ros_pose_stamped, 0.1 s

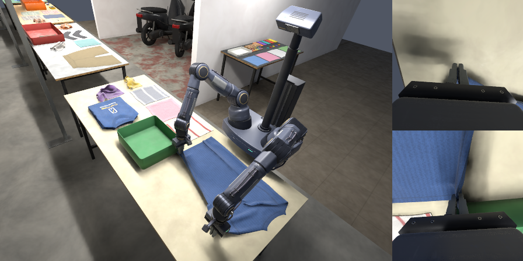R 480 -243 47, 0 0 -100, 100 0 0, 5. L 677 271 59, 9 0 -100, 0 -100 0, 4. Base. Camera 1080 519 1045, -52 -56 -64, -77 63 8
right_pose: {position: {x: 0.4802, y: -0.2428, z: 0.0469}, orientation: {x: 0.708, y: 0.706, z: 0.001, w: 0.001}}
right_gripper: {position: 0.0049}
left_pose: {position: {x: 0.6769, y: 0.2712, z: 0.0585}, orientation: {x: -0.999, y: 0.000, z: -0.046, w: 0.000}}
left_gripper: {position: 0.0037}
base: {forward: 0.0000, left: 0.0000, turn_left: 0.000}

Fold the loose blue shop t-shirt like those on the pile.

right_pose: {position: {x: 0.4811, y: -0.2419, z: 0.0502}, orientation: {x: 0.708, y: 0.707, z: 0.001, w: 0.001}}
right_gripper: {position: 0.0044}
left_pose: {position: {x: 0.6673, y: 0.2711, z: 0.0787}, orientation: {x: -0.999, y: 0.000, z: -0.033, w: 0.000}}
left_gripper: {position: 0.0000}
base: {forward: 0.0001, left: 0.0000, turn_left: 0.000}
